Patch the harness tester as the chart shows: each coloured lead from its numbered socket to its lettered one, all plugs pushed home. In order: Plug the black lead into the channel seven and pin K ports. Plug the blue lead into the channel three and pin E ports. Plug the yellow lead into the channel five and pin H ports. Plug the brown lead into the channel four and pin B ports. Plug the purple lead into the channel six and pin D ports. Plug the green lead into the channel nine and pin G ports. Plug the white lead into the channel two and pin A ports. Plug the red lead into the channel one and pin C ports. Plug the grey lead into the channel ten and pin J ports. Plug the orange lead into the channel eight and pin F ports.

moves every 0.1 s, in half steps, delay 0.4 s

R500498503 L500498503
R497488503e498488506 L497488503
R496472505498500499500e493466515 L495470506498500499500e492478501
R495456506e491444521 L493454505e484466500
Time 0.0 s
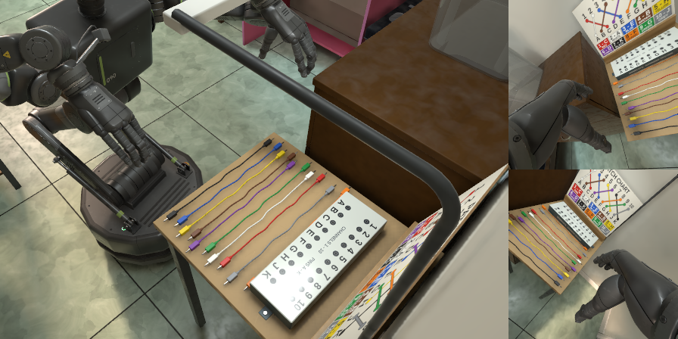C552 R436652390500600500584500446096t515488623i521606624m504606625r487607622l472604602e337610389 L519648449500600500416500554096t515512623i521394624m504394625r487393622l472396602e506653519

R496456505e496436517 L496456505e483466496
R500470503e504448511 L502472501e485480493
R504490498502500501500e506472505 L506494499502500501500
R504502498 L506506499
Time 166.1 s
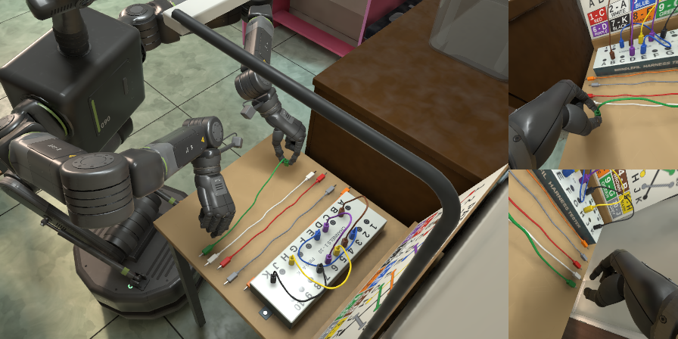C552 R476703368462588469565502424009t515530625i515564626m506543574r490540566l478539560e443623340 L523706423496596471404504527001t516465624i517443626m507455563r490458556l478458551e502651522

R499518502479492526500 L494494498489498504500
R499520502479492526500
R499514502482494522500
R499510502489496517500
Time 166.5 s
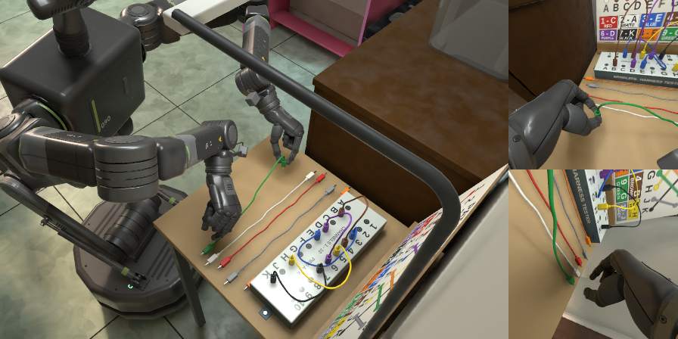C552 R477706369449574456568503427009t515530625i515564626m506543574r490540566l478539560e451625351 L522705422491588453402501519001t516465624i517443626m507455563r490458556l478458551e499656528

hold
R497502500499500502500
hold
Lt503491498r500499500
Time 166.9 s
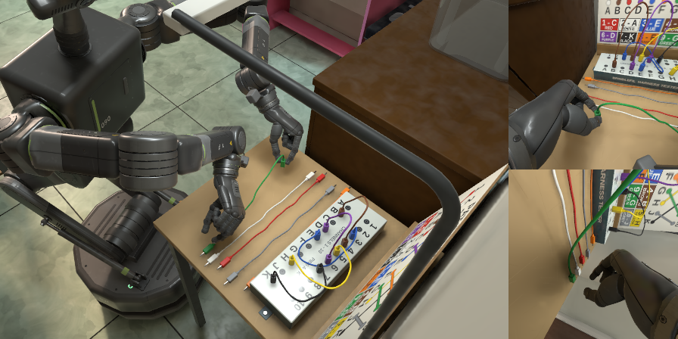C552 R477709369439555443571506430009t515530625i515564626m506543574r490540566l478539560e457630360 L521704422490585448402500518001t516465624i517443626m507455563r490458556l478458551e498656530

hold
hold
hold
R498498496 L497498497
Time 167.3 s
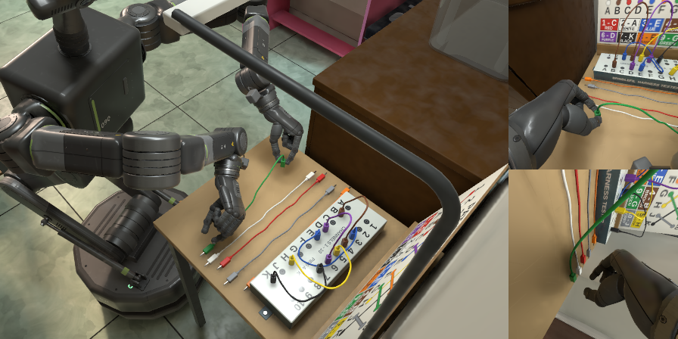C552 R477710369438553443571507430009t515530625i515564626m506543574r490540566l478539560e458632361 L521704421490585448402500518001t516465624i517443626m507455563r490458556l478458551e498656530

hold
hold
L497498497
hold
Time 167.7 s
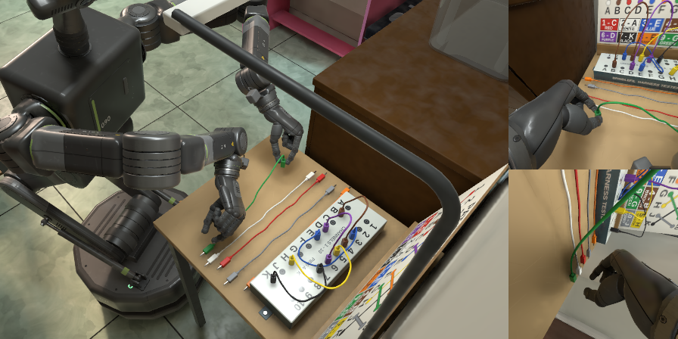C552 R477710369438553443571507430009t515530625i515564626m506543574r490540566l478539560e458632361 L521704421490585448402500518001t517465625i517443626m507455563r490457556l478458551e498656530

hold
R497502497
R494526495500502500500
R491548492500506500500e509532505
R494548495
R497530497
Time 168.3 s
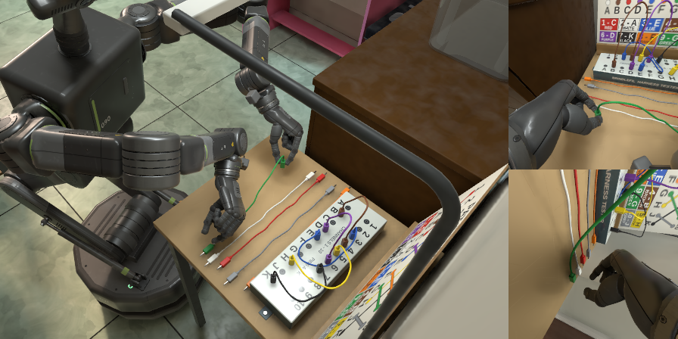C552 R477710368438554443571507430009t515530625i515564626m506543574r490540566l478539560e458632361 L521704421490585448402500518001t517465625i517443626m507455563r490457556l478458551e499657529

R492516504500498500500
R488508508500494500500e501516496
R488506508
R492506506 Lt500491497
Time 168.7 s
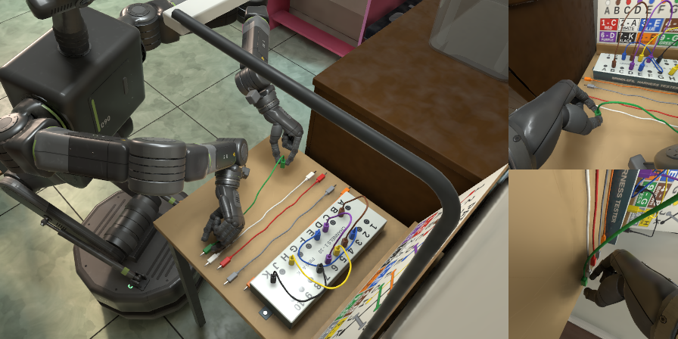C552 R476718368436553444569507428009t515530625i515564626m506543574r490540566l478539560e459636362 L521704421490585448402500518001t517465625i517443626m507455563r490457556l478458551e498656529

R495504503
hold
R497500500501498498500
L498498499
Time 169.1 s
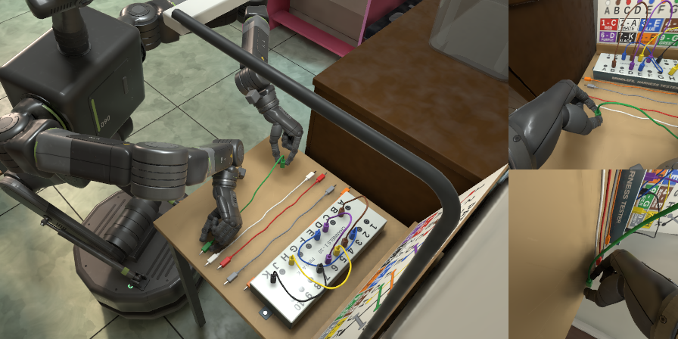C552 R474720369438553443571507430009t515530625i515564626m506543574r490540566l478539560e459640361 L521704421490585448402500518001t517465625i517443626m507455563r490457556l478458551e498656529

Ri501498499
Rt500505500i501493500
R498500499502502501500i501494500
Rt500505500i501493500
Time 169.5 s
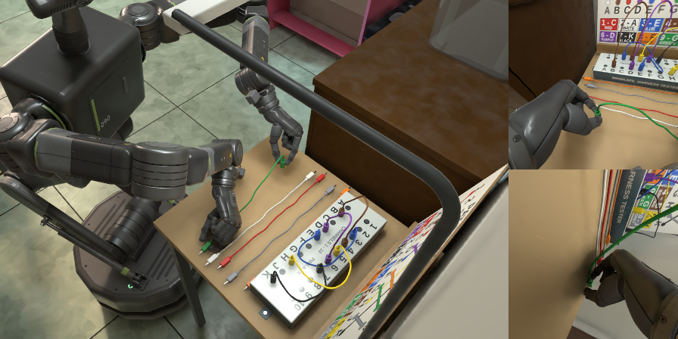C552 R474720369438553442571506430009t515530625i515564626m506543575r490540566l478539560e460640362 L521704421490585448402500518001t516465624i517443626m507455563r490457556l478458551e498656529

R496502499t500505500i501491499
Rt499505500i501491499
Rt500505498i501492497
Rt501512495i502485494m500500497r500501498l501500498
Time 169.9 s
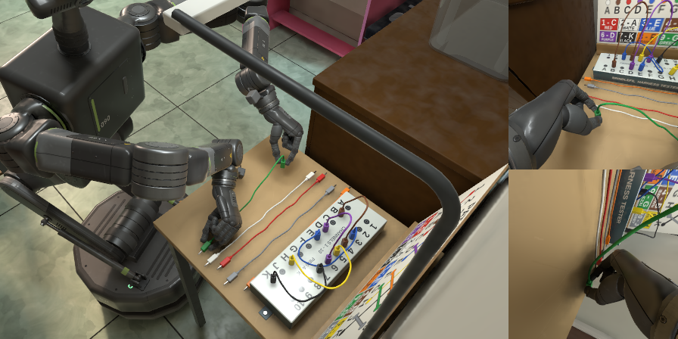C552 R474720369438553442571507430003t515534625i515561626m506543575r490540566l478539560e460640362 L521704421490585448402500518001t516465624i517443626m507455563r490457556l478458551e498656529

Rt502519492i504478491r500500497
R497496500505500497500t502519492i504478491m500500497r500500497l501500497
R497486503509500492500i504477491m500500497r500500497
R499472502515502484500m500500497r500500497l501500497 L497494495501498498500
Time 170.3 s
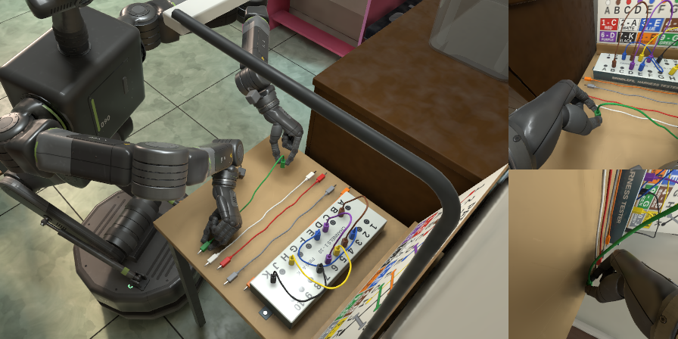C552 R474720369438553442571507430000t515536625i515559627m506544574r490540566l478539560e460640362 L521704421490585448402500518001t516465624i517443626m507455563r490457556l478458551e498656529

R500458500519504477500t502513496i502484494m500500497r500500497 L496490486
R505454491521506471500t503507498i497489496m500500497r500500497l500500498 L493484474500496500500
R509458479520510470500t505507498m500500497r500501497l500500498 L492482465500496500500
R511462470518514468500t506509497i500490496m500500497l500500498 L491478457500494500500
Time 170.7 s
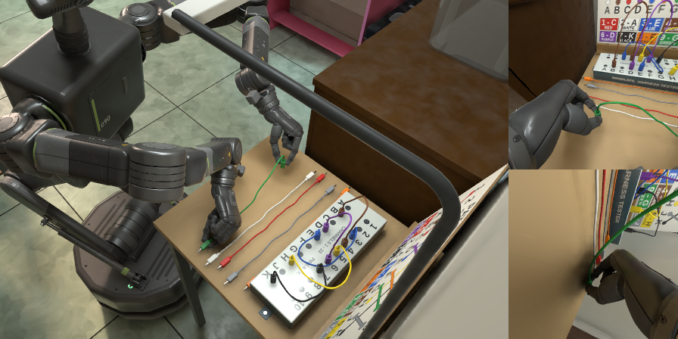C552 R474719370440558445571507430000t515538624i519558626m506544570r490540562l479539556e459639360 L521704421490585449402500518001t516465624i517443626m507455563r490457556l478458551e498656529

R512464466517516467500t503510497m500500497r500501498l500501498 L491476454500494500500
R512464469517516467500 L491476454500494500500e520488447
R511464468517514467500i501490497m500501498r499501499l500501499 L491476454500494500500e519486448
R511466468514514467500e453478454 L490476456e516488449
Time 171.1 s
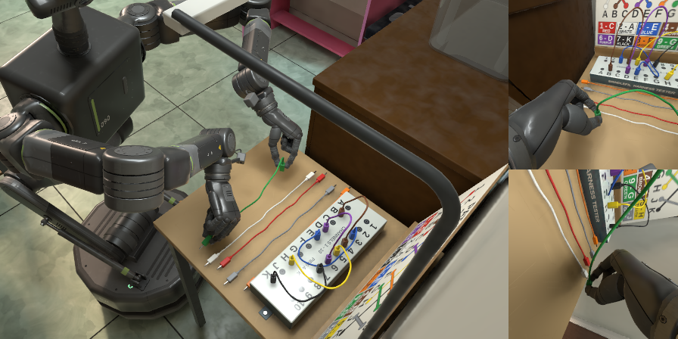C552 R476711368451576457568503427000t515535624i516558626m506544566r490540558l479539553e452630350 L520701416492585448401500516001t516465624i517443626m507455563r490457556l478458551e501656524

R512466466515516466500e451480455 L491476454501494498500e514490447
R512468469515516469500m500500499r500502499l500501499 L491476457501494498500e511488445
R511466468515514469500 L493476455500494500500
R511468468515514466500 L491476457500496500500
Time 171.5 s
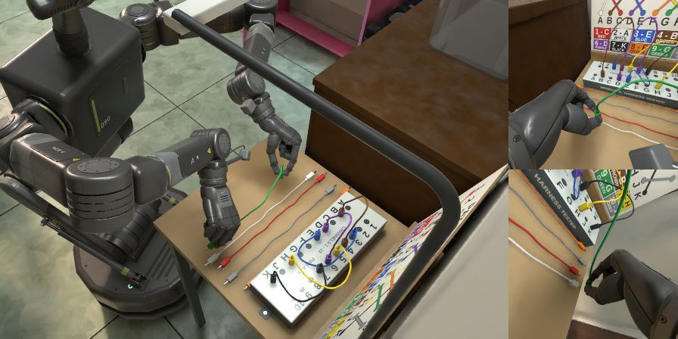C552 R480705362467590471560497420001t517536624i516558626m506545564r490541557l479540552e443625339 L519697406494585448401500511001t516465624i517443626m507455563r490457556l478458551e505654514

R511466468515514466500 L491476454500494500500
R510468469517514467500 L490476456498494499500
R510468469517514467500 L491476457498494499500
R511468470515516466500 L493476458500494500500e500482449
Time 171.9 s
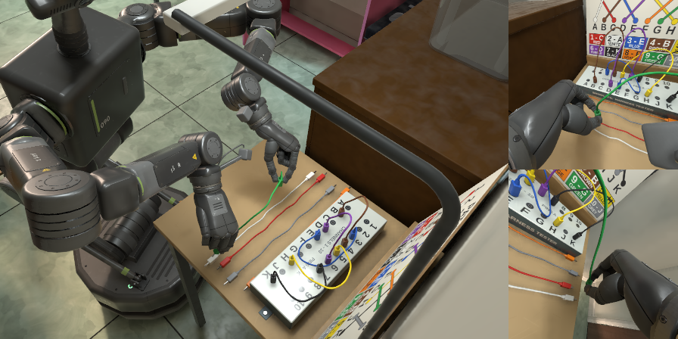C552 R483699355486598484549493413001t517536624i516558626m506545563r490543556l478541551e433622330 L518693397496585448400500508001t516465624i517443626m507455563r490457556l478458551e507652503

R512468469515516466500 L493474455500494500500
R511470470515514466500 L493476455
R511470470515514469500e452512474 L491476457500496500500
R513470472517514467500t500510497e455512479 L493476458500494500500
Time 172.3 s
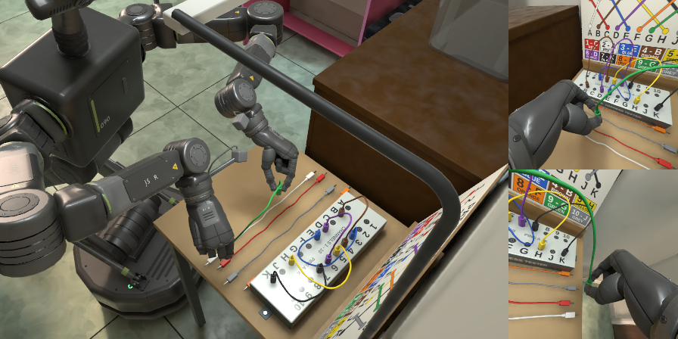C552 R487693349509599496538492408001t517536624i516558626m506545563r490543556l478541551e421623321 L516688388498585448400500503001t516465624i517443626m507455563r490457556l478458551e508650492

R513470472517516467500e457512480 L493476458498494499500
R509474476514514470500 L508486455498494499500
R507476482509510476500 L531500453
R503486490506506487500 L544526456e490514461
